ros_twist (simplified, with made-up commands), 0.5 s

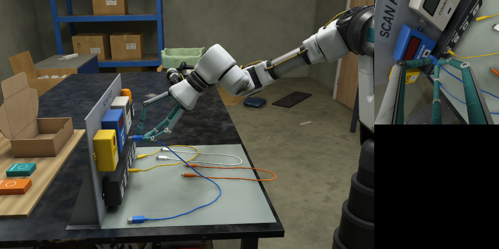R 656 -12 179, 70 8 -71, -71 -9 -70, 11, tips 0 -18 199, 7 5 200, -7 5 200. Camera 453 831 541, 9 -93 -36, -100 -9 -2

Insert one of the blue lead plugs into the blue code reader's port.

twist: {linear: {x: 0.020, y: 0.005, z: -0.004}, angular: {x: -0.01, y: 0.01, z: 0.01}}
gripper: {position: 0.007}
thumb: {thumb_x: 0.000, thumb_y: 0.000, thumb_z: 0.000}
index: {index_x: 0.000, index_y: 0.000, index_z: 0.000}
middle: {middle_x: 0.000, middle_y: 0.000, middle_z: 0.000}
